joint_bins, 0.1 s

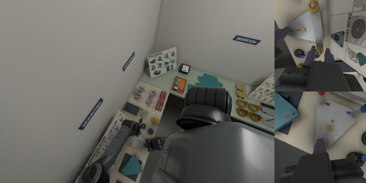R joints -30 22 -53 91 22 -30 2, 108 -62 42, 34 23 -91, 57 -82 0, 0. L joints 51 -14 -117 68 -60 -28 -114, 233 -120 121, -1 -1 -100, 96 -29 0, 31. Torso joints 745. Base. Camera 188 -59 1019, 21 -43 -88, -90 -43 0

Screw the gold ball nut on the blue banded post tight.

128 128 128 128 128 128 128 1 128 128 128 128 129 128 128 83 128 128 128 128
